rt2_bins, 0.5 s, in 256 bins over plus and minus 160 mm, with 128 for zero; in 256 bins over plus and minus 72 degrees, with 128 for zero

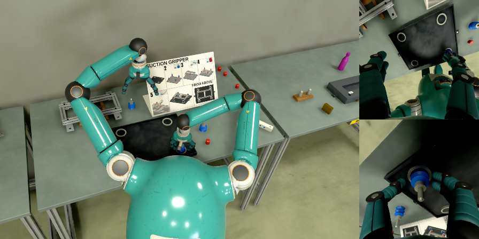R 369 -1 42, 19 -1 -98, 11 99 1, 52, tips 0 -36 145, 12 34 146, -12 34 147. L 446 211 324, 0 0 -100, 0 -100 0, 126, tips 0 75 145, 12 -74 147, -12 -74 147. Base. Camera -606 23 1242, 70 0 -72, 6 -100 6

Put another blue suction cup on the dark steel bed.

0 128 128 167 128 128 128 148 128 128 128 128 128 128 128 128 128 128 128 128 128 128 128 0 128 128 128 128 128 128 128 128 128 128 128 128
